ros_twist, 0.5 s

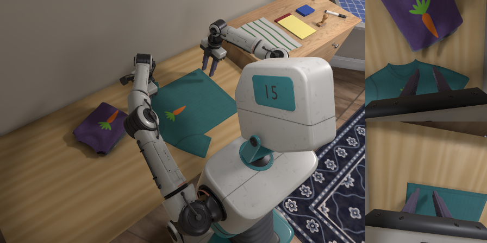R 615 -342 53, 0 0 -100, -100 -4 0, 44. L 599 52 52, 0 1 -100, 100 4 0, 44. Base. Camera -59 455 1027, 41 -41 -81, -60 -79 10

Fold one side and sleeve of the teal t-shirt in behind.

right_twist: {linear: {x: 0.005, y: 0.001, z: -0.041}, angular: {x: 0.00, y: 0.00, z: 0.00}}
right_gripper: {position: 0.044}
left_twist: {linear: {x: 0.001, y: -0.002, z: -0.044}, angular: {x: -0.02, y: 0.01, z: 0.00}}
left_gripper: {position: 0.044}
cmd_vel: {linear: {x: 0.000, y: 0.000}, angular: {z: 0.000}}
